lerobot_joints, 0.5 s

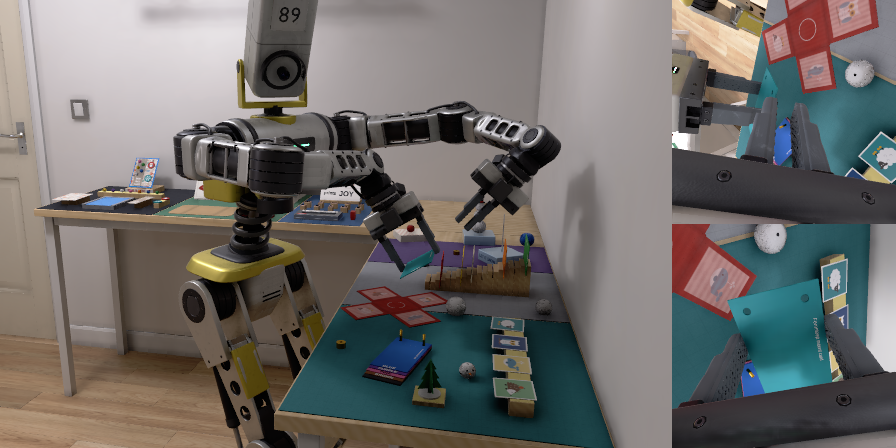R joints 91 18 -97 119 -124 79 -11, 409 31 146, 50 20 -84, 75 39 54, 69. L joints 99 25 -104 58 140 -103 -24, 464 121 211, -56 -35 -75, 64 39 -66, 14. Torso joints 398. Base. Camera 1053 -1013 512, -62 75 -24, 77 63 0
{"right_j1.pos": 91.5, "right_j2.pos": 17.9, "right_j3.pos": -97.0, "right_j4.pos": 118.6, "right_j5.pos": -124.5, "right_j6.pos": 78.6, "right_j7.pos": -10.7, "right_grip.pos": 63, "left_j1.pos": 98.9, "left_j2.pos": 24.6, "left_j3.pos": -104.4, "left_j4.pos": 58.0, "left_j5.pos": 139.8, "left_j6.pos": -103.2, "left_j7.pos": -23.7, "left_grip.pos": 13, "t1.pos": 398.1, "forward.pos": 0.0, "left.pos": 0.0, "turn_left.pos": 0.0}

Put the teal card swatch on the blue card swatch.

{"right_j1.pos": 89.8, "right_j2.pos": 20.4, "right_j3.pos": -102.4, "right_j4.pos": 97.2, "right_j5.pos": -104.6, "right_j6.pos": 84.4, "right_j7.pos": -27.3, "right_grip.pos": 55, "left_j1.pos": 104.6, "left_j2.pos": 37.2, "left_j3.pos": -110.7, "left_j4.pos": 67.8, "left_j5.pos": 123.0, "left_j6.pos": -95.3, "left_j7.pos": -33.7, "left_grip.pos": 13, "t1.pos": 398.4, "forward.pos": -0.2, "left.pos": 0.0, "turn_left.pos": 0.0}
